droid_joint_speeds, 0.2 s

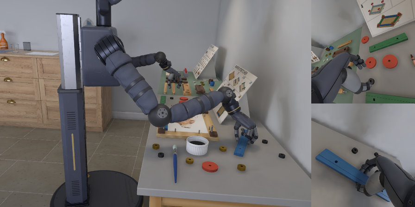R joints 35 28 -20 79 7 -81 49, 646 -372 19, 0 0 -100, 78 -62 0, 31, tips 15 23 124, 24 69 125, 6 69 125, -10 40 64, -21 39 58. L joints 27 55 -30 120 34 -82 52, 511 301 94, 1 0 -100, -98 -18 -1, 46, tips 15 -17 125, 24 -77 125, 6 -78 125, -10 -40 66, -22 -39 60. Torso joints 620. Base. Camera 30 -1282 501, 21 93 -31, 98 -21 4

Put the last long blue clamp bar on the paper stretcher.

[-0.15, 0.29, 0.06, 0.76, 0.31, -0.44, -0.12, 0.83, 0.000, 0.000, 0.000, 0.000, -0.006, 0.001, 0.002, -0.011, 0.001, 0.000, 0.000, -0.012, 0.005, 0.000, -0.008, 0.00, 0.00, 0.00, 0.01, 0.00, 0.00, 0.00, 0.52, 0.000, 0.000, 0.000, 0.000, 0.000, 0.000, 0.000, 0.000, 0.000, 0.000, 0.000, 0.000, 0.000, 0.000, 0.000, 0.000, 0.000, 0.000, 0.00]
